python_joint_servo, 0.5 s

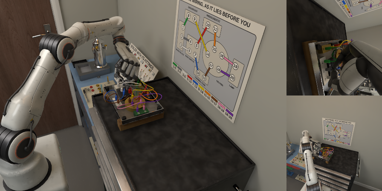R joints -40 47 56 -95 149 23, 548 266 91, -50 -28 -82, 50 -87 0, 0, tips 24 52 154, 26 81 156, 9 63 97, -14 58 87, -31 57 78. Torso joints 527. Base. Camera 238 -651 740, 34 72 -60, 91 -42 0
arm.servo_j([-0.696, 0.814, 0.978, -1.663, 2.607, 0.409])
arm.gripper.move(0.000)
arm.move_thumb(0.024, 0.052, 0.154)
arm.move_index(0.026, 0.081, 0.156)
arm.move_middle(0.009, 0.063, 0.097)
arm.move_ring(-0.014, 0.058, 0.087)
arm.move_little(-0.031, 0.057, 0.078)
torso.move(0.527)
base.move(0.000, 0.000, 0.000)

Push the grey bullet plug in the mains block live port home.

arm.servo_j([-0.759, 0.742, 0.936, -1.735, 2.538, 0.211])
arm.gripper.move(0.009)
arm.move_thumb(0.024, 0.045, 0.154)
arm.move_index(0.025, 0.088, 0.156)
arm.move_middle(0.009, 0.063, 0.103)
arm.move_ring(-0.014, 0.057, 0.094)
arm.move_little(-0.031, 0.056, 0.082)
